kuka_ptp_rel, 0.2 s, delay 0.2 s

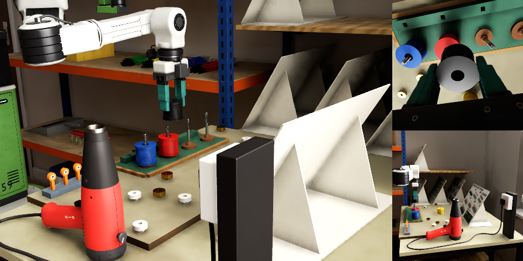R joints 43 87 -86 134 91 -94 91, 725 104 173, 0 0 -100, 1 100 0, 56. Torso joints 364. Base. Camera 1597 -908 484, -59 76 -28, 79 61 -3

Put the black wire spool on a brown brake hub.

PTP_REL {A1 -2.89, A2 -0.47, A3 -0.56, A4 -1.21, A5 -0.82, A6 0.12, A7 1.65}
GRIP(46.3)
